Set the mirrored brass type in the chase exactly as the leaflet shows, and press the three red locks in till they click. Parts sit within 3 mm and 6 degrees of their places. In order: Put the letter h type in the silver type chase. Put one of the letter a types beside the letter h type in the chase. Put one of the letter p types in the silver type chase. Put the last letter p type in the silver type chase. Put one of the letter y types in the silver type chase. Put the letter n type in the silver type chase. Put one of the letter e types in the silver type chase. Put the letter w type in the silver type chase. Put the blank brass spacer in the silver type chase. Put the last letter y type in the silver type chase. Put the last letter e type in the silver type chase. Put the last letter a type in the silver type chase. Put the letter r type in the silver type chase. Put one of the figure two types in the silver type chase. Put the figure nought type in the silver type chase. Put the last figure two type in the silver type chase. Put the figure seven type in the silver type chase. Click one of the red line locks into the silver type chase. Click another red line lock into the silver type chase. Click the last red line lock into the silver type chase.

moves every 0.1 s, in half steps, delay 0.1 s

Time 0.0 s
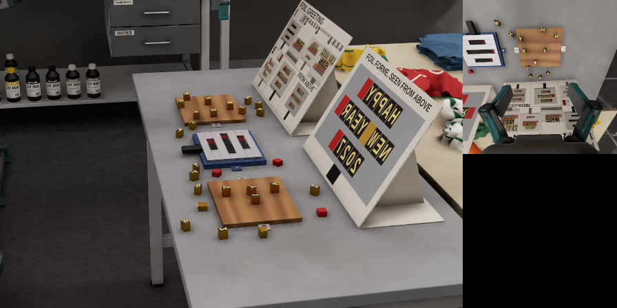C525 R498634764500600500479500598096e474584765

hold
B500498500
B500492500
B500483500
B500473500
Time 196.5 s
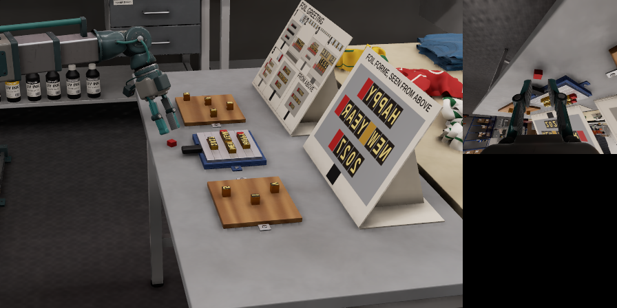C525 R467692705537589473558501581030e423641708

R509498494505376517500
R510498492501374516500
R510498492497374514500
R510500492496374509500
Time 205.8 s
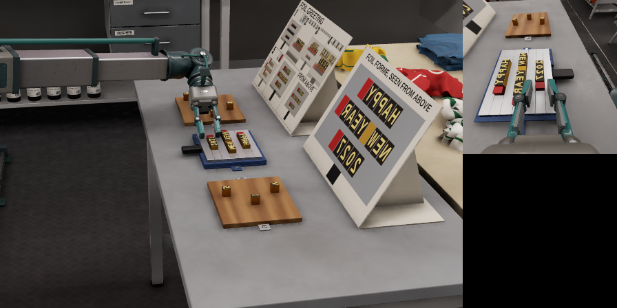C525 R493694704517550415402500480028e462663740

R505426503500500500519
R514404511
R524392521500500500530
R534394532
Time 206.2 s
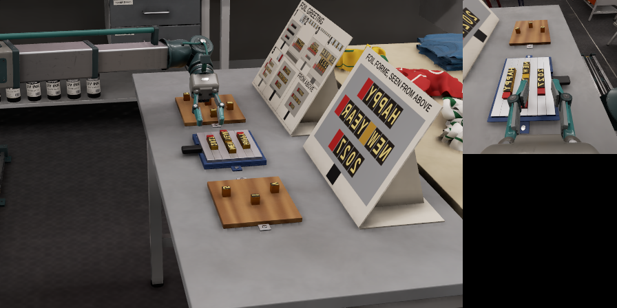C525 R494684704517550415402500480047e463653741

R540406535500500500524
R536428532
R530448525500500500506
R519466516
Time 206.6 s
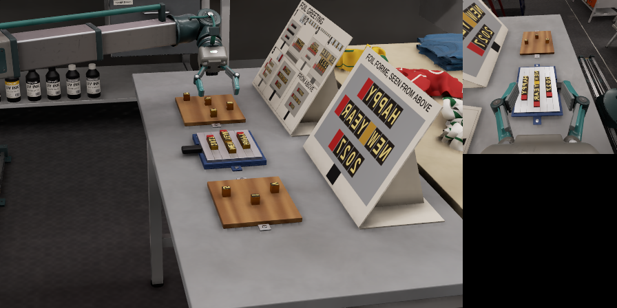C525 R500667710517550415402500480078e468639745

R512480511
hold
hold
hold
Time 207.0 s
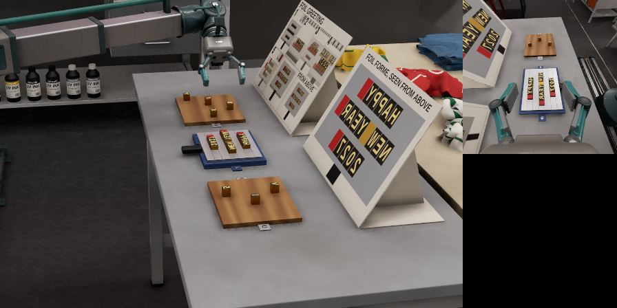C525 R502663712517550415402500480081e471635748

R500500500
hold
hold
hold
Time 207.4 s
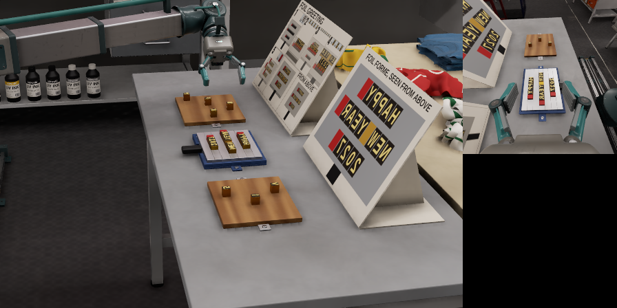C525 R502663712517550415402500480081e471635748

hold
hold
hold
hold
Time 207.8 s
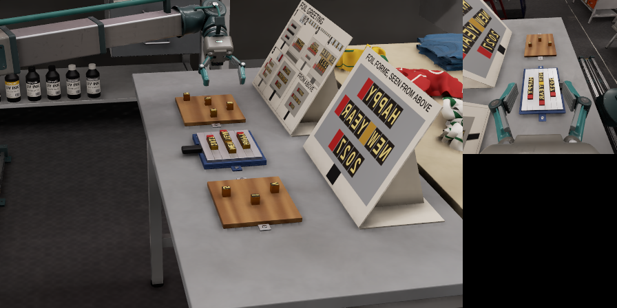C525 R502663712517550415402500480081e471635748

done
